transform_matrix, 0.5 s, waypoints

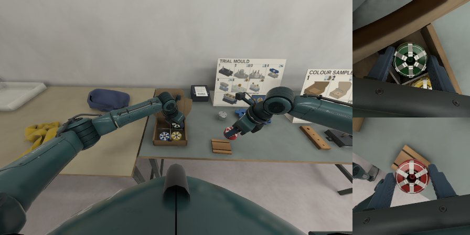R 419 -239 136, 23 22 -95, 68 -74 0, 56. L 541 -6 43, 25 -22 -94, -64 -77 1, 55. Base. Head 0 46. Camera 110 0 535, 70 0 -72, 0 -100 0
right matrix: 0.698 0.676 0.233 0.419 0.641 -0.736 0.217 -0.239 0.319 -0.002 -0.948 0.136; gripper: 0.056
left matrix: 0.728 -0.637 0.253 0.541 -0.599 -0.771 -0.216 -0.006 0.332 0.006 -0.943 0.043; gripper: 0.055
base: 0.000 0.000 0.000
head: -0.001 0.801

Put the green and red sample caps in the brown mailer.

right matrix: 0.693 0.683 0.233 0.419 0.647 -0.731 0.217 -0.239 0.318 0.000 -0.948 0.136; gripper: 0.052
left matrix: 0.728 -0.637 0.253 0.541 -0.599 -0.771 -0.217 -0.006 0.333 0.006 -0.943 0.029; gripper: 0.052
